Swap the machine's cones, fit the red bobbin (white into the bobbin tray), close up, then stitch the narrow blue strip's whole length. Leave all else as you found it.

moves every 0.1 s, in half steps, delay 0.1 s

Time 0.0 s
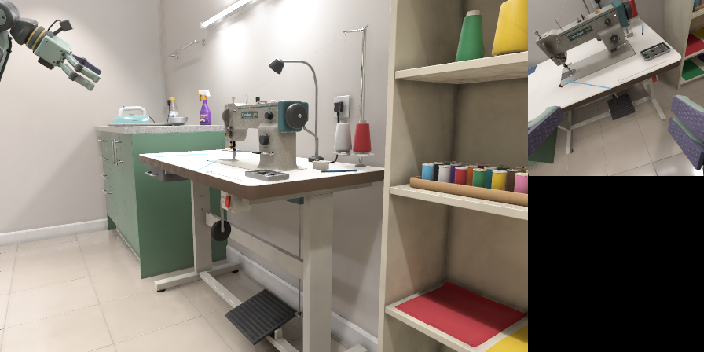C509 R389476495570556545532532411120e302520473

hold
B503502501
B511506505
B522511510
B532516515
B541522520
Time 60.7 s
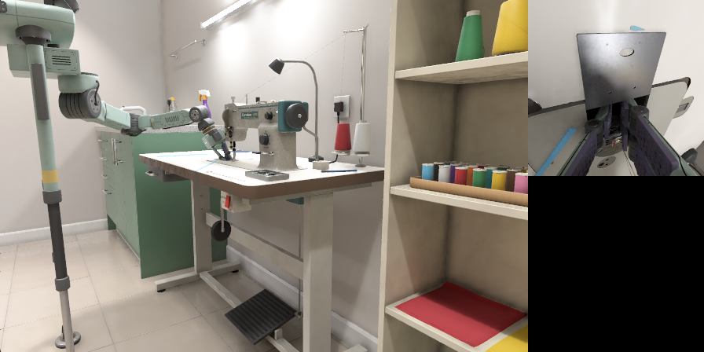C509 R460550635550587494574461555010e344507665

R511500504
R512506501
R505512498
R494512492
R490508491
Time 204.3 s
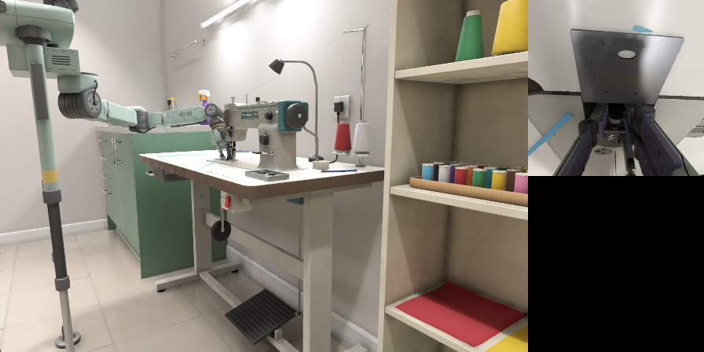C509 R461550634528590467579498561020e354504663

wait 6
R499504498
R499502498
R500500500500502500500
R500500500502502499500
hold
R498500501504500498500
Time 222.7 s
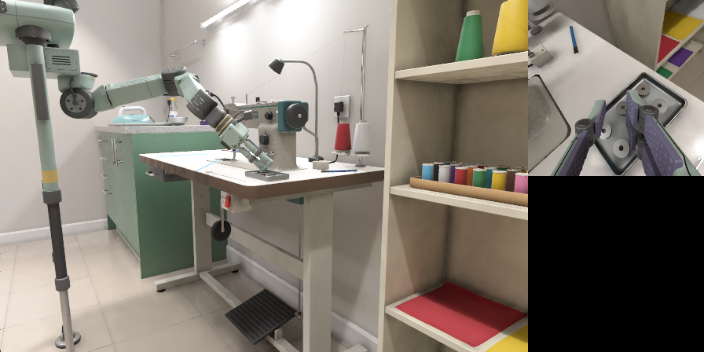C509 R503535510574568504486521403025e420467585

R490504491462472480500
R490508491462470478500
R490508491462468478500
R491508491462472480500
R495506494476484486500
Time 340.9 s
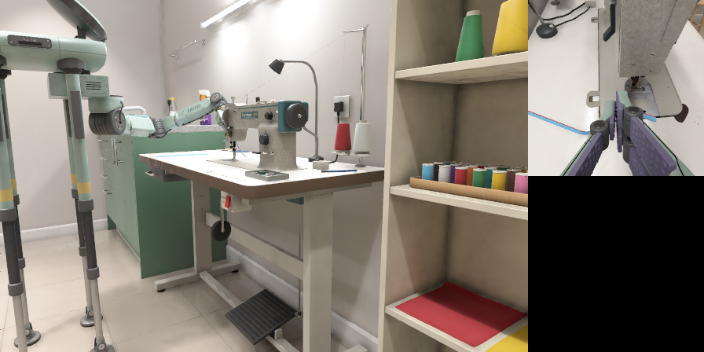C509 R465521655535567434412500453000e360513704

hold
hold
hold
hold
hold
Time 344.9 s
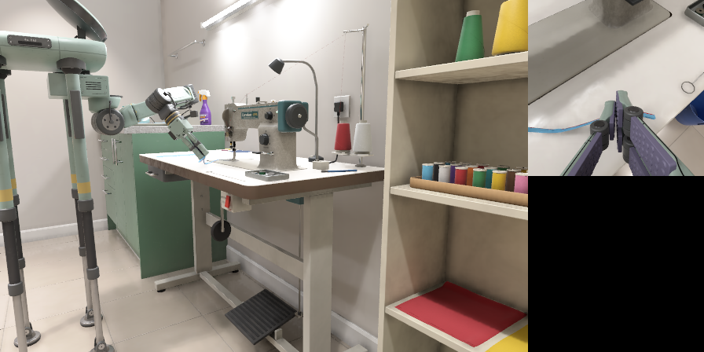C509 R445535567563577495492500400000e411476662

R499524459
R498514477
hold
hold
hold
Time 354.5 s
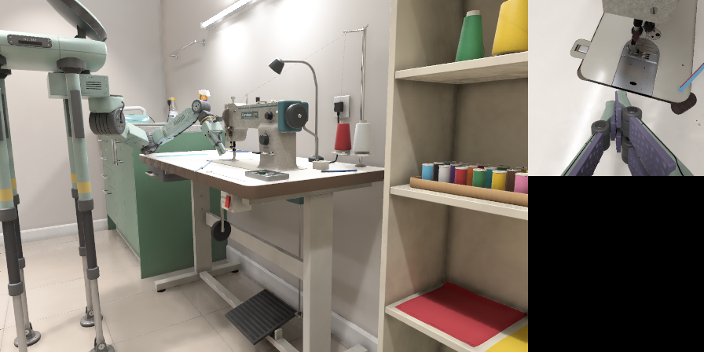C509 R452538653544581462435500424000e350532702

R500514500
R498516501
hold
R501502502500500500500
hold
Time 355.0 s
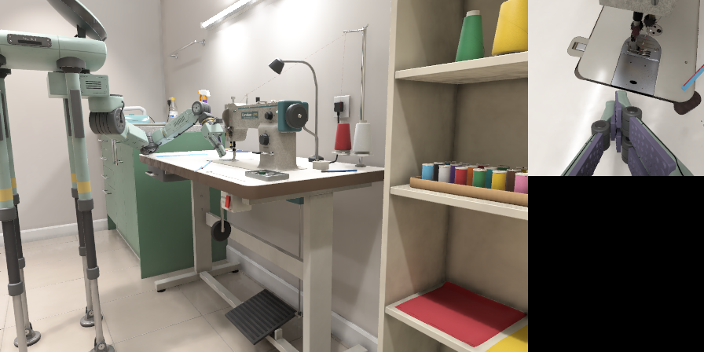C509 R453540652544582463434501425000e350532701

R501500502500500500500
hold
hold
R501502502
Re495490504
Re494478507
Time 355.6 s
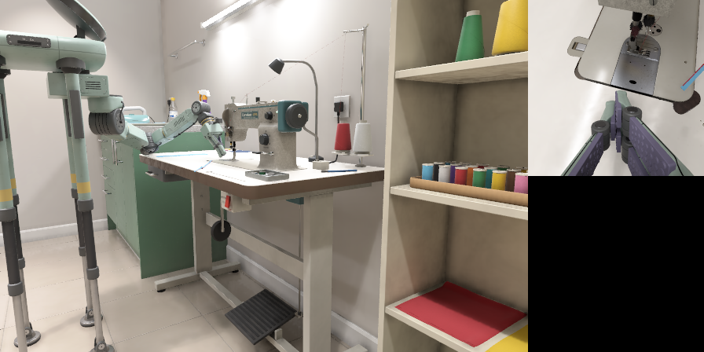C509 R452540652544582463434502425000e350532701

Re491474509
hold
hold
hold
hold
R501500497
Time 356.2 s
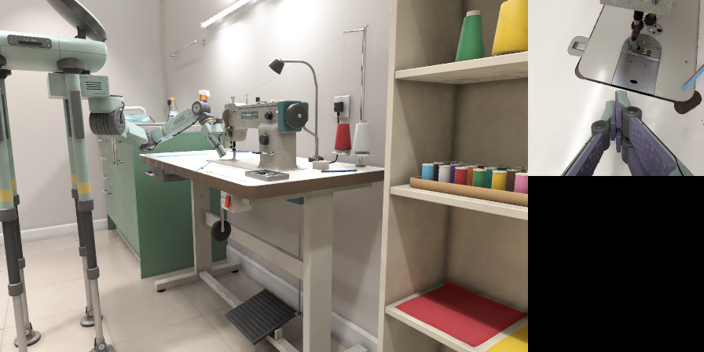C509 R453540652544582463434501425000e348528703

R506494489
R510488478500500500540
R509484476500502500540
R502476484500506500540
R479458512498518501540
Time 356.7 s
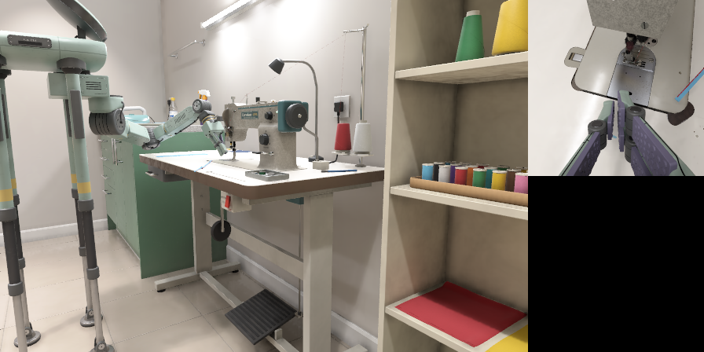C509 R454537648544582462433501426008e352526703

R455440537498528501540
R446432550498532501540
R449436547498532501540
R468462527498520501540
R487488510498508501540
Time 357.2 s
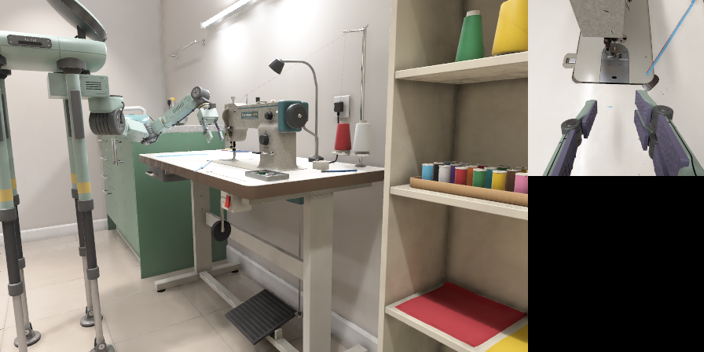C509 R443522658533581452417500444052e348520705

R498502501500502500540
R500502500500500500535
hold
hold
R501502502
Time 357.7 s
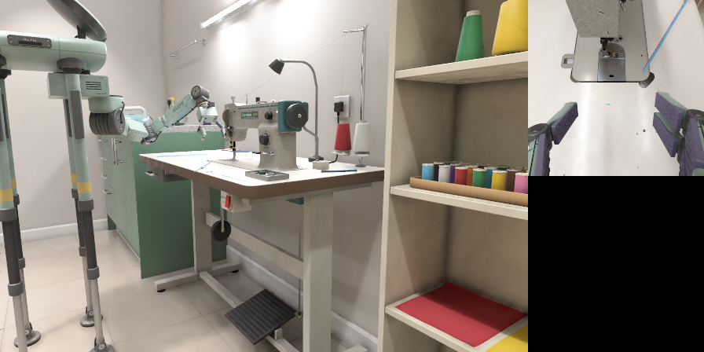C509 R442521658532581451416500445096e348520705

R500502504
hold
hold
hold
R502496499
R502484499e502488499
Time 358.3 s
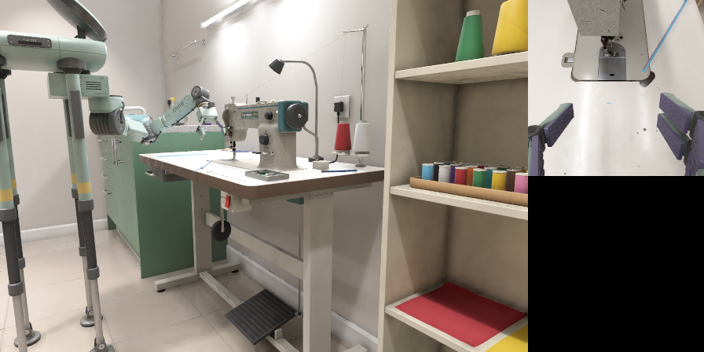C509 R442522659532581451416500445100e348520705

R500468500e502470499
R498456501e500456500
R500448500e503452501
R500450500e503452501
R500460500e500460500
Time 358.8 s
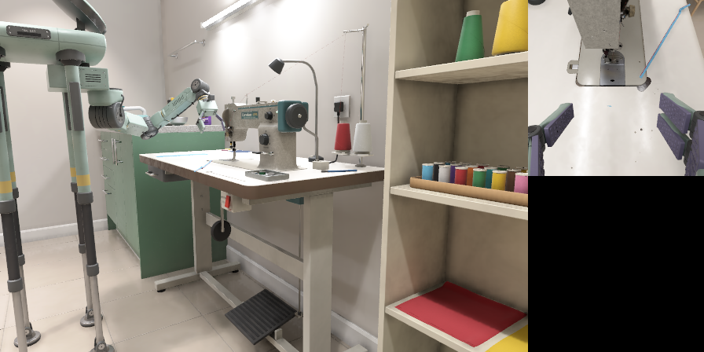C509 R442512659532581451416500445100e348511705

R500462500e500462500
R500464500e500464500
R500464500e500464500
R500470500e497468499
R500482500e497478499
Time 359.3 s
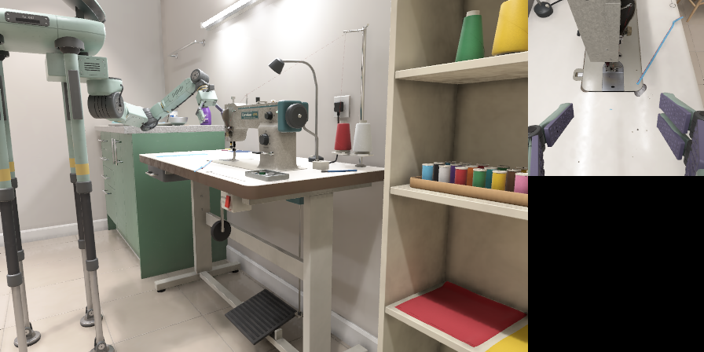C509 R442501659532581451416500445100e348500705

hold
hold
hold
hold
R500500500500496500500
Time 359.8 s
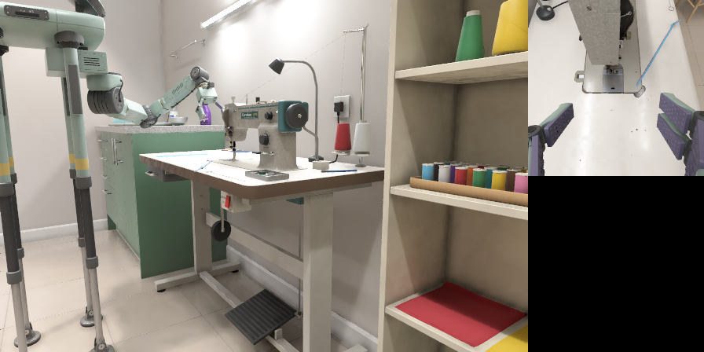C509 R442499659532581451416500445100e348498705

R500498509502476504500
R498498516504454509500
R499496518505446511500
R500498520507442510500
R500498520507442510500
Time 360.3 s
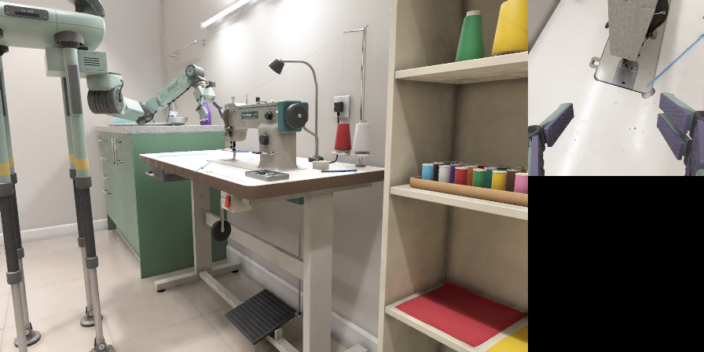C509 R442499662541585466439497421100e343493706

R498496521505444511500
R498496521504444509500
R499498522504442509500e500454500
R498498521505444511500e508450499
R499498518505446511500e514450498
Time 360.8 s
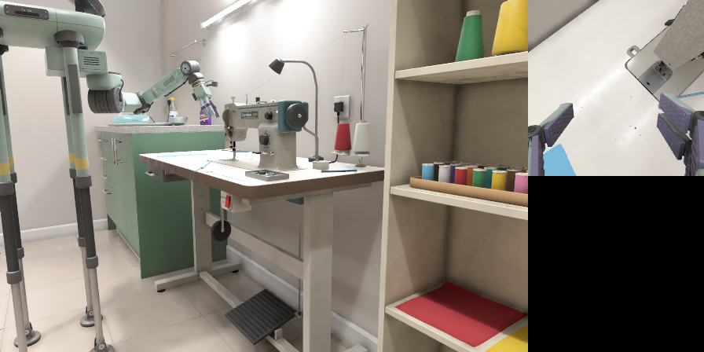C509 R442498668544590493489498401100e340481707

R499498512504466505500
hold
hold
hold
hold
hold
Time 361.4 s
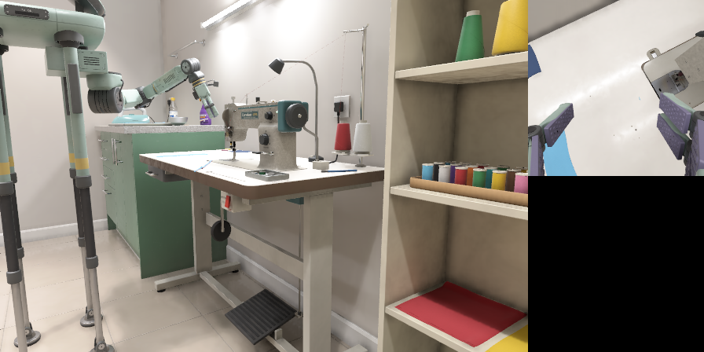C509 R442498670541591504509500400100e341474706

hold
R501498497499500503500
hold
R500500500500500500500
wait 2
R507528486499524498460
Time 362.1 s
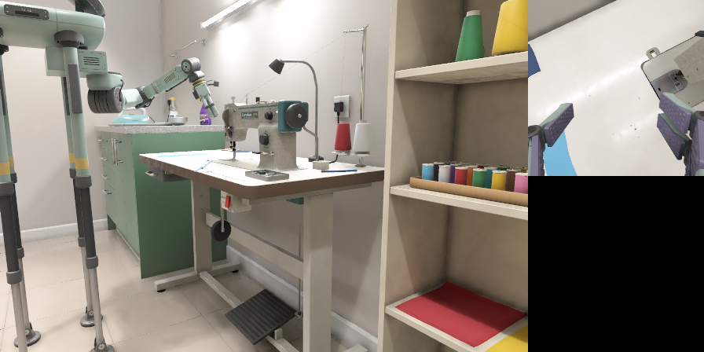C509 R442498670540591504509500400100e342473706

R515554474498548495460
R519566469497558493460
R517564470498558495460
R517564470498558495460
R517564470498558495460
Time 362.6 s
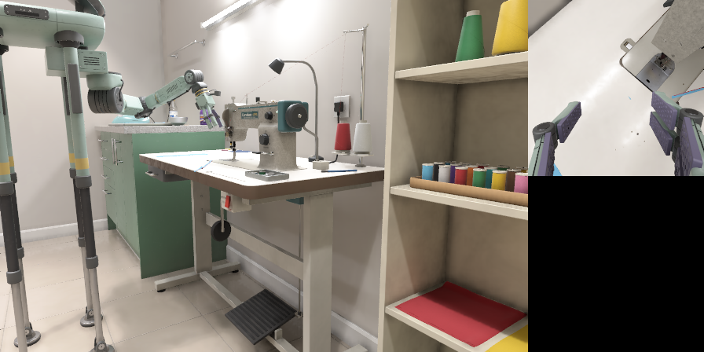C509 R445511663542590485470499405080e342488706

R516564471497558493460
R517568468497558493460
R516566471498544495460
R515566476499530498460
R513560481501514497465
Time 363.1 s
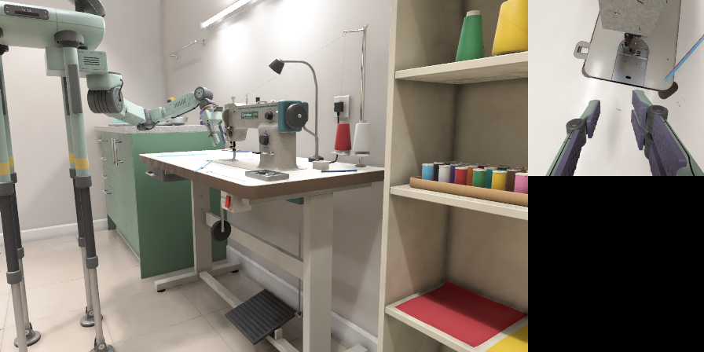C509 R450529655533587463427499432035e347503704

R509554485
R505536491500500500500
R501522497
hold
hold
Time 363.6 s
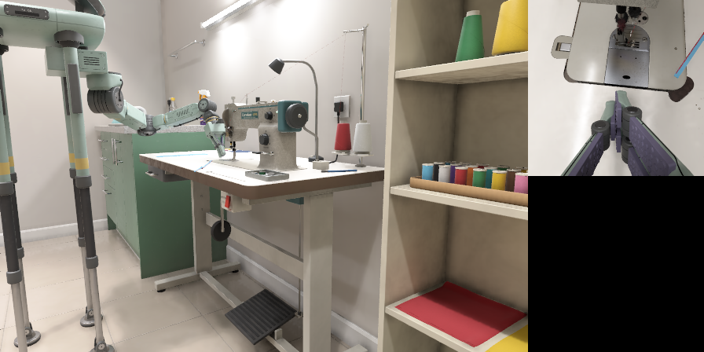C509 R452541652531587461422500437000e349509702

R500500500
hold
hold
hold
R500502500500502500500
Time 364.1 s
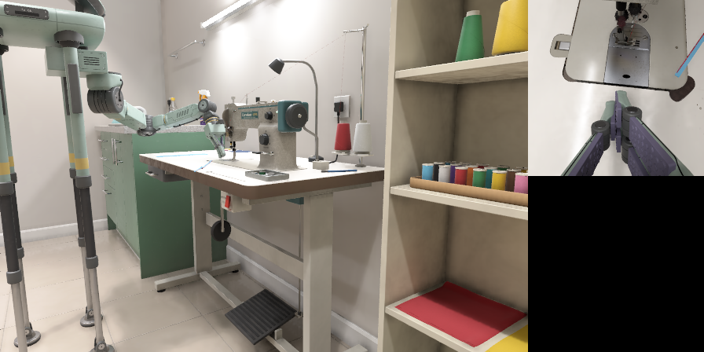C509 R452541652532587461423500437000e349509702

R499502498500514500500
R497502499500528500500
R497502499500534500500
R498500496500534500500e526502495
R498500496500536500500
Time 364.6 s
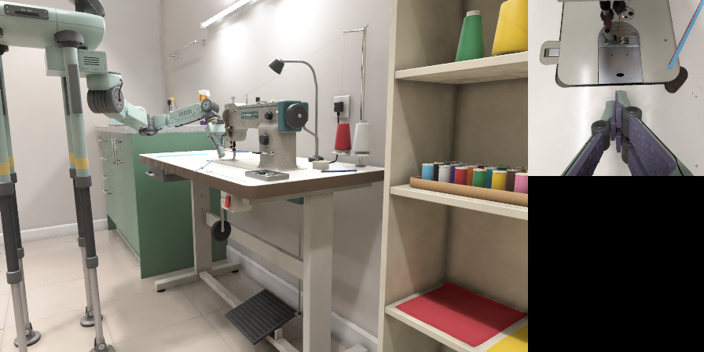C509 R452541652525587457413500451000e352509702

R498502496500536500500
R497502499500536500500
R497502497500534500500
R497500499500534500500
R497500499500532500500
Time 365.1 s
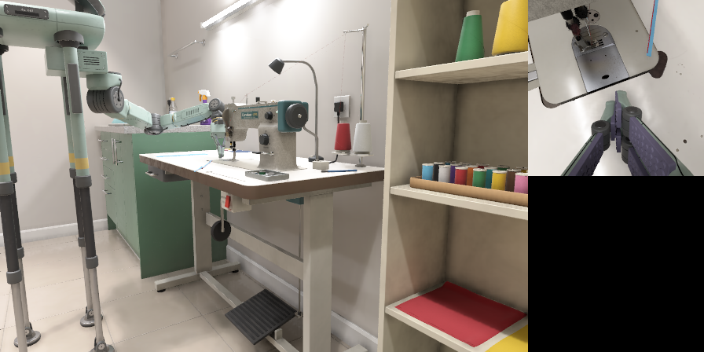C509 R451541651509586451402500482000e359508700

R497502499500520500500
hold
hold
hold
R500484500500498500540
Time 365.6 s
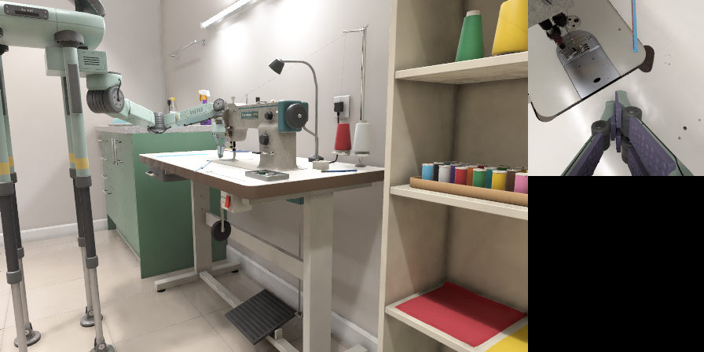C509 R450542651501586450400500498000e363506700

R495462504500492500540
R481434517496472500540
R466416531490452498540
R460404538488442497540
R461408535489444496540
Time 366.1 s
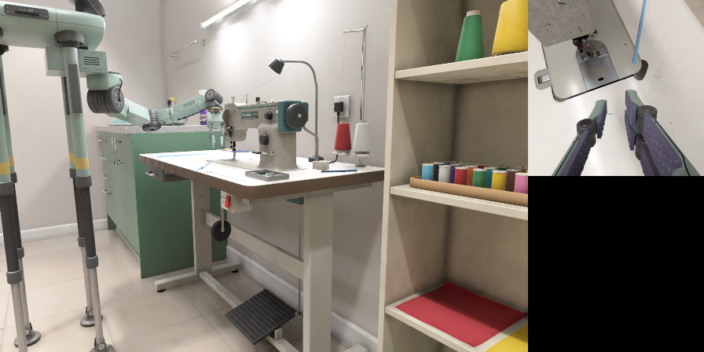C509 R445526655516584448404501472027e354503703

R476446520493466499540
R493484508496488502540
R503500501498498501540
R502500499500502500540
R500500500500502500533
